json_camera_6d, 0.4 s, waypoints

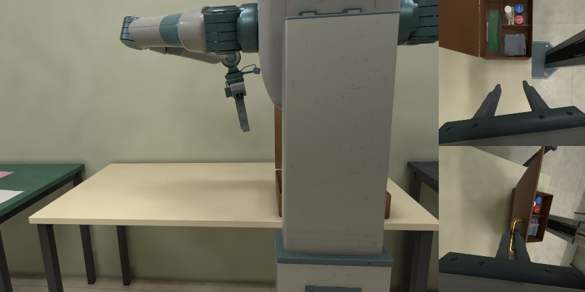R 440 -169 1491, -1 99 -13, -13 -13 -98, 10. L 95 -72 1258, 21 96 20, 4 20 -98, 61. Base. Camera 535, -4 -97 -23
{"right": {"position": [0.440, -0.169, 1.491], "rotation": [0.991, -0.012, -0.132, -0.133, -0.132, -0.982], "gripper": 0.010}, "left": {"position": [0.095, -0.072, 1.258], "rotation": [0.976, -0.216, -0.004, 0.040, 0.197, -0.980], "gripper": 0.061}, "base": [0.000, 0.000, 0.000]}

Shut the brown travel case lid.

{"right": {"position": [0.435, -0.172, 1.460], "rotation": [0.991, -0.007, -0.132, -0.132, -0.123, -0.984], "gripper": 0.008}, "left": {"position": [0.096, -0.071, 1.258], "rotation": [0.976, -0.216, -0.009, 0.035, 0.197, -0.980], "gripper": 0.071}, "base": [0.000, -0.001, 0.000]}
